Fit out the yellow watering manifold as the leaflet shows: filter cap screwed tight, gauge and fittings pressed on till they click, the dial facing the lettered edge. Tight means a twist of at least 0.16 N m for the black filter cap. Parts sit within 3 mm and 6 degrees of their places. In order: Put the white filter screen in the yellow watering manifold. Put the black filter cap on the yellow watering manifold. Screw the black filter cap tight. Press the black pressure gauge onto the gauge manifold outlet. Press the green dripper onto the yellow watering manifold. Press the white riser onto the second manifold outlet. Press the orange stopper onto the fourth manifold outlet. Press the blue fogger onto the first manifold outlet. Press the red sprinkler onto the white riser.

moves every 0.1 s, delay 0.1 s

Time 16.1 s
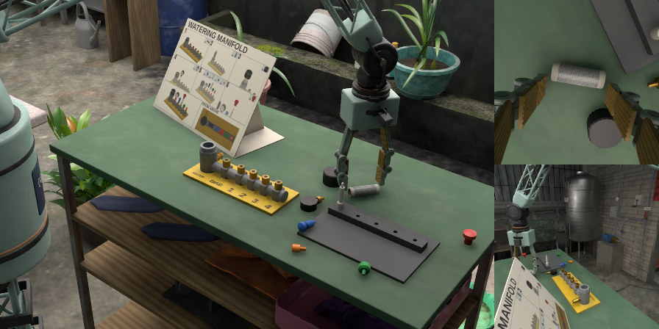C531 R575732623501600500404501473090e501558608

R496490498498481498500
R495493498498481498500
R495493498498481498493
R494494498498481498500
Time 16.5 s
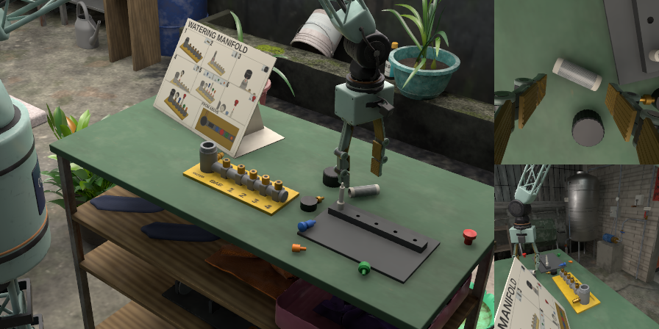C531 R573728622505600498414503448090e498552608

R494494498498481498487
R493493497498481498500
R493494498498480498493
R493495497498481498500
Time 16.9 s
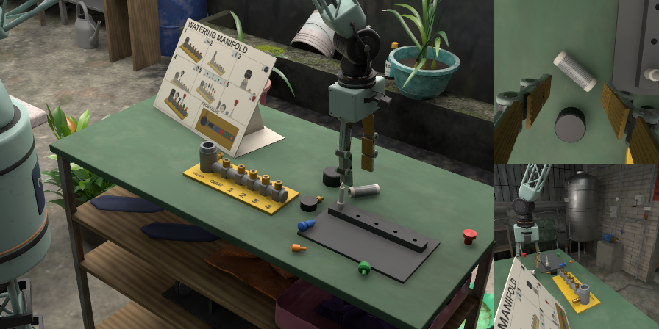C531 R570726622509600498432504427074e495547608

R493494497498481498495
R493495497498481498500
R492497497498481499495
R493497497499481498500
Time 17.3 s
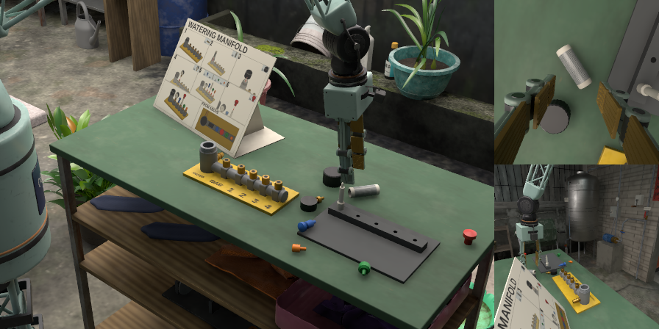C531 R568724621513599498453504412064e492542608

R494497497499481498494
R494498498498481498500
R494499498498481498500
R494500498498481498500
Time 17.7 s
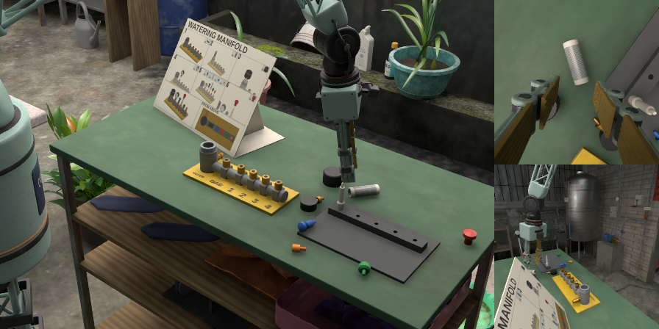C531 R565723619517599500483503402053e491539606

R495500498499481498500
R496501499499481498500
R497502498499483498500
R498503499499487499500
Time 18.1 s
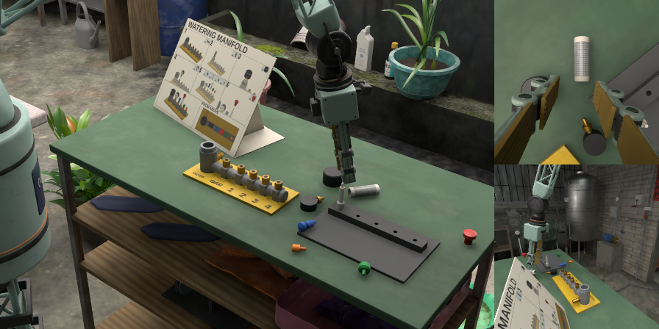C531 R563723619520598503510501401053e490537605

R499504499499492499500
R500503500500496500500
hold
R500500500
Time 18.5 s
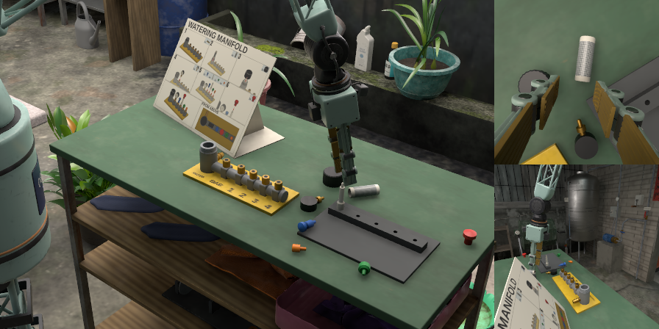C531 R562724619521598504521500402053e490537604

hold
hold
hold
R501505498500500500482
R503511496
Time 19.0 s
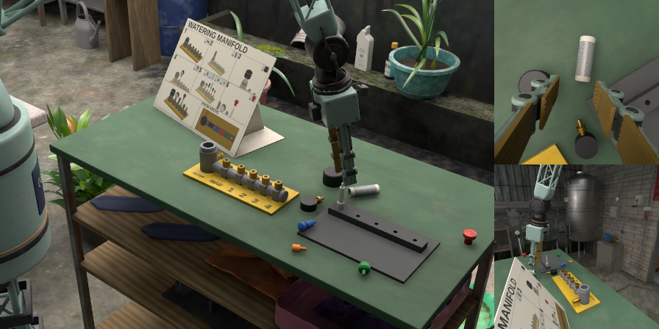C531 R562724619520598505521500402053e490538604

R505519495
R505523496
R504523498
R503519500
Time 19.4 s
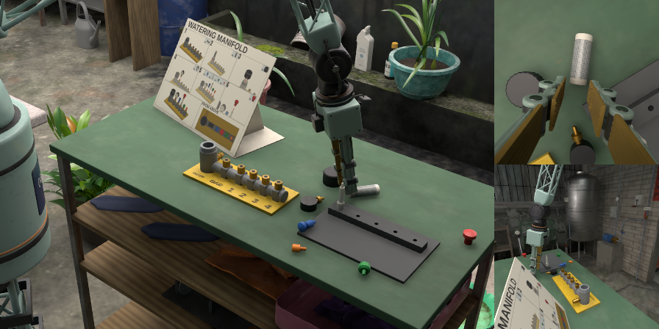C531 R564732617520598505521500402035e494543603

R501513500
R501508500
hold
hold
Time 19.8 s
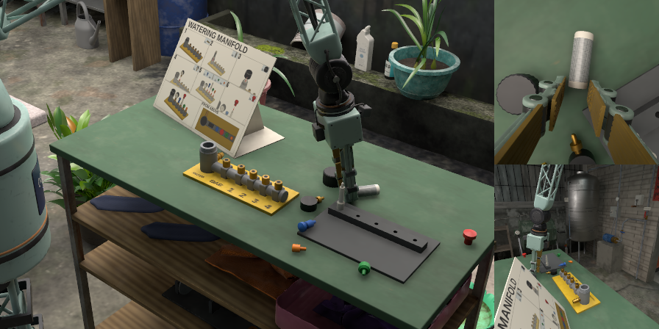C531 R565737617520598505521500402035e497548603

hold
R499500500500500500465
hold
R500500500
hold
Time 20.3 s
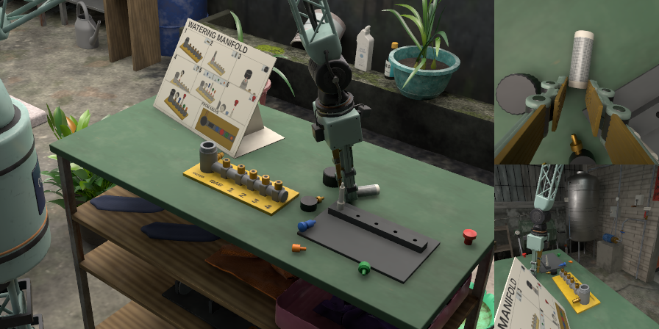C531 R565737617520598505521500402026e497548603

hold
hold
R499492500
R497484501500498498500
R490476504499493495500
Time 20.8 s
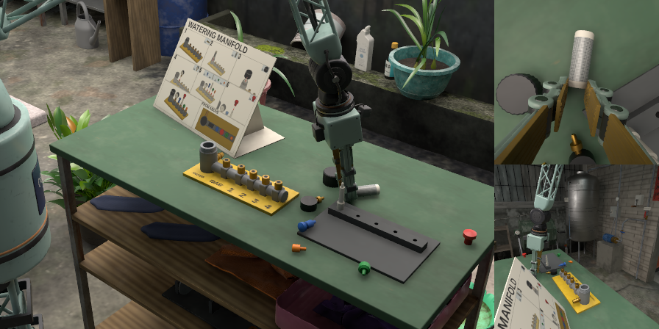C531 R565737617520598505521500402025e496548603

R483475507499489492500
R481479508498489493500
R484485505497491495500
R487492504497493497500
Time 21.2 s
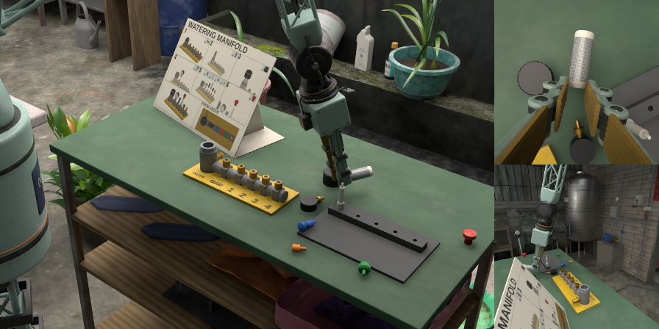C531 R559727619530595506533496406025e490537604

R487492505496493497500
R484489506494492495500
R477486508492489494500
R470484509490487493500
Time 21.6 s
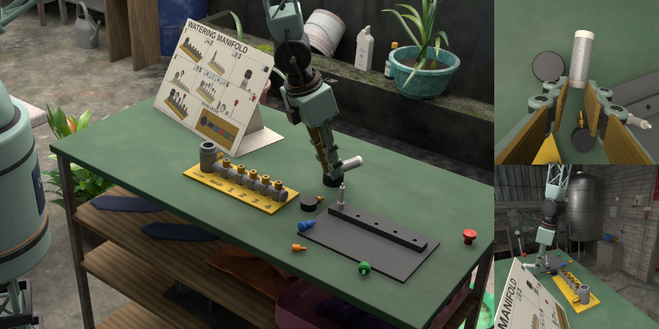C531 R553723621534594505543489410025e486532608

R467484510488486494500
R468485510487486494500
R468486509486487496500
R469487510486487496500
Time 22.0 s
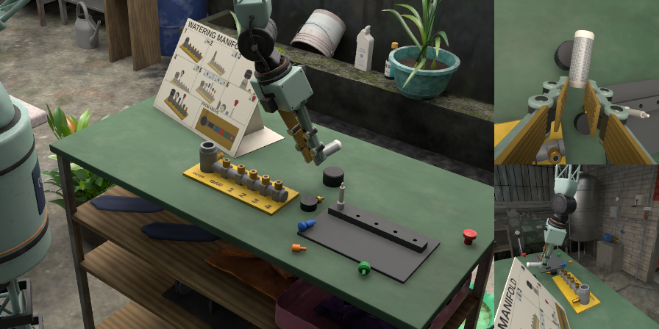C531 R543716625542591500556474421025e478525617

R469488510486487497500
R470489510485488497500
R471489510485488497500
R472489510484488497500
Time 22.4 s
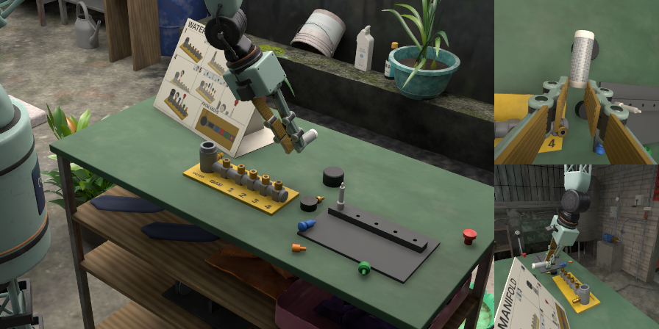C531 R528710630550586492569455443025e469520629

R473490510485488497500
R473491510484488498500
R474492509484488498500
R475492509484489498500
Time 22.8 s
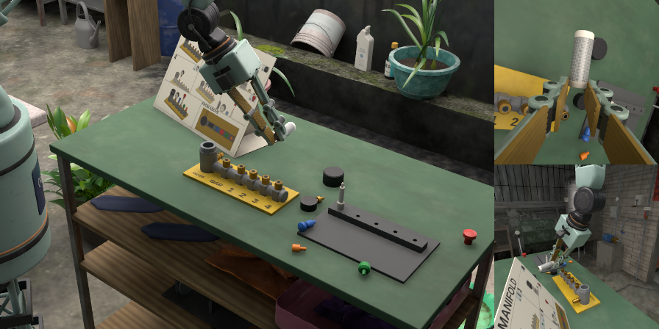C531 R517706634555582484575443467025e461519642

R476493509484489498500
R476493509484489498500
R477493509484489498500
R478494508483489498500
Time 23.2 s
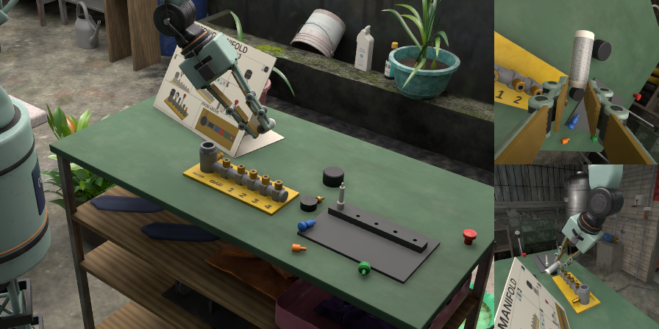C531 R506702637561576477577437494025e453520655

R479494508483490498500
R479495508483490498500
R480495508483490499500
R481496508483490499500
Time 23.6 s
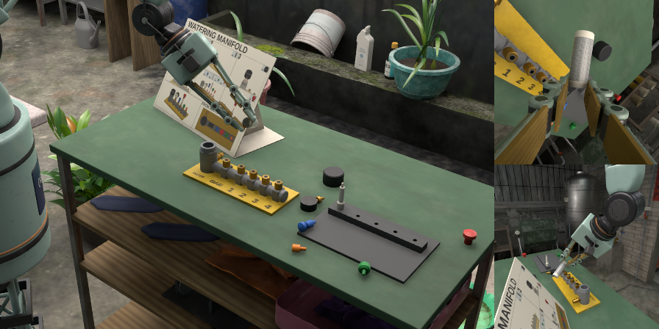C531 R497699640567569471574436521025e444523668

R481496507483491499500
R482496506483491498500
R483497506482491498500
R484497506482492498500
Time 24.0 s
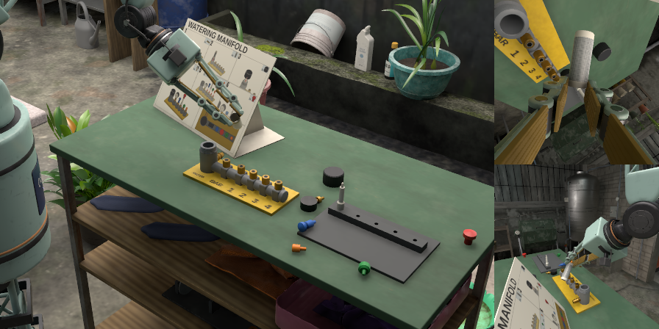C531 R490697643572560466569444546025e436529681

R484498506481493498500
R485498506481493498500
R486499505482493498500
R487499505482494498500
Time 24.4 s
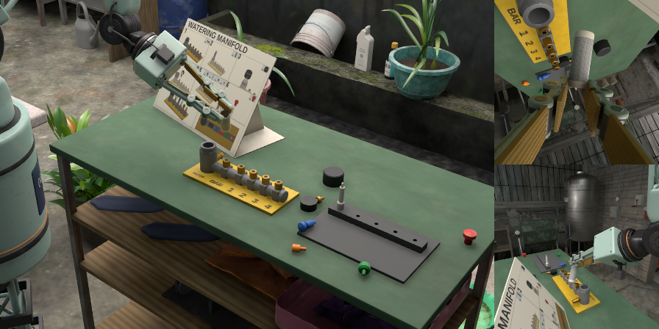C531 R484696645577551461562455564025e427537694

R488499505481494498500
R488500505481495498500
R488501504481496497500
R489502503481496497500
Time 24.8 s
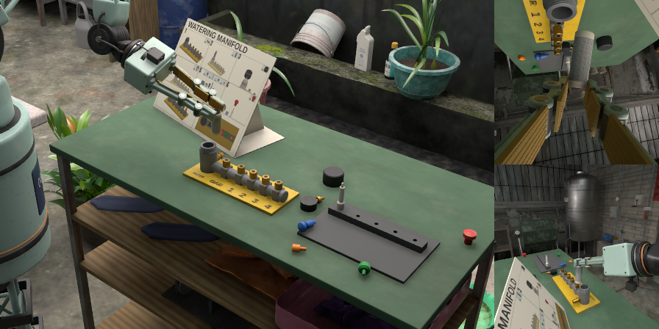C531 R478695648582537457554476581025e419548706

R489502504482497498500
R491504503484498498500
R493506503489498499500
R497506501494499499500
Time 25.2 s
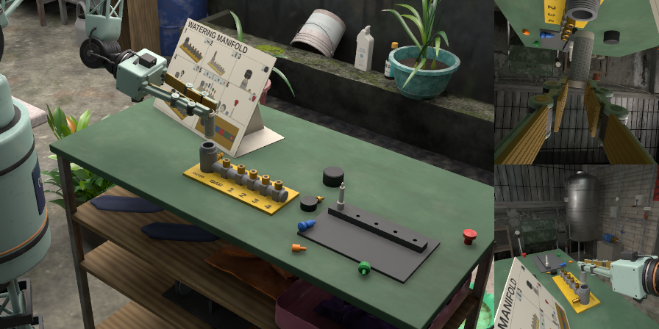C531 R473696649585524453549496587025e412562715

R498503500
hold
hold
hold
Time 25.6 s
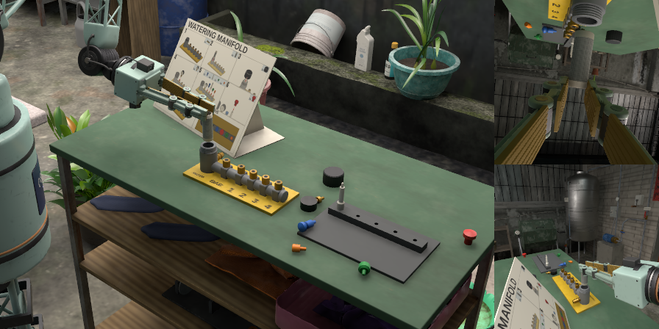C531 R472698649586520452549501587025e411567718

R501504500
R500507499
R500509500
R500508500501499501500
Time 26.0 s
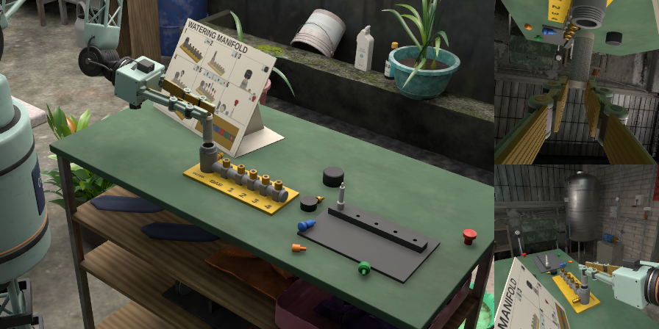C531 R472699649585520452549500587025e411568718

R500507500
R500507500
R500510500
R500514500
